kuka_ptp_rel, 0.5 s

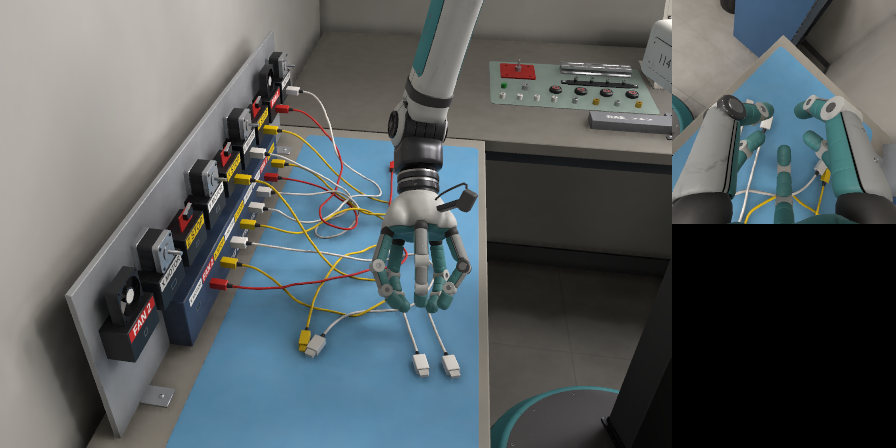R joints 12 59 109 -102 -52 125, 530 95 98, 13 76 -64, 89 -38 -26, 48, tips 0 -32 147, 31 -10 146, 19 26 147, -19 26 147, -31 -10 147. Torso joints 896. Camera 723 708 688, -10 -80 -59, -99 14 -1

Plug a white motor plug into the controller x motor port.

PTP_REL {A1 -4.78, A2 5.79, A3 -6.33, A4 -4.58, A5 0.76, A6 -0.96}
GRIP(48.6)
